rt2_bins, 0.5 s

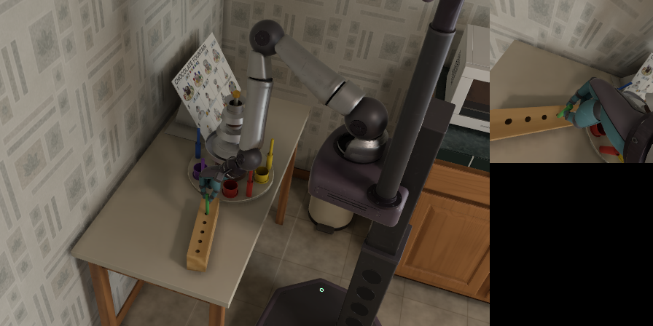R 467 142 158, 4 17 -99, 98 -18 1, 1, tips 15 33 124, 17 55 126, 6 44 65, -9 41 57, -21 40 52. Base. Camera -116 1192 1398, 30 -68 -67, -89 -46 7

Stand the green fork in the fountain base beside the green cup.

0 138 119 193 128 128 128 255 128 128 128 128 128 128 127 129 127 127 129 127 128 129 127 128 128 128
